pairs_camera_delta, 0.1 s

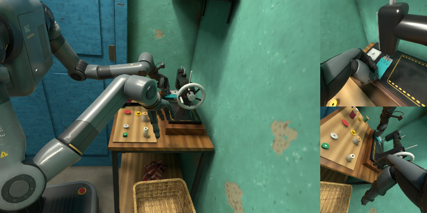R 6 73 700, 24 88 42, 26 -47 84, 96, tips 17 -13 122, 29 106 123, 6 107 125, -18 107 121. L 31 -80 1057, 23 95 20, -44 29 -85, 0, tips 16 -35 123, 24 -58 124, 6 -45 65, -13 -42 58. Base. Camera 548, 10 -86 -50

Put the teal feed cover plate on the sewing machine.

R: position x=+0 y=+0 z=+0 thumb thumb_x=+0 thumb_y=+0 thumb_z=+0 index index_x=+0 index_y=+0 index_z=+0 middle middle_x=+0 middle_y=+0 middle_z=+0 ring ring_x=+0 ring_y=+0 ring_z=+0 | L: position x=+14 y=+0 z=+3 thumb thumb_x=+1 thumb_y=-5 thumb_z=-1 index index_x=+0 index_y=+5 index_z=-2 middle middle_x=+0 middle_y=+0 middle_z=+0 ring ring_x=+0 ring_y=+1 ring_z=+1 | base forward=+0 left=+0 turn_left=+0.0
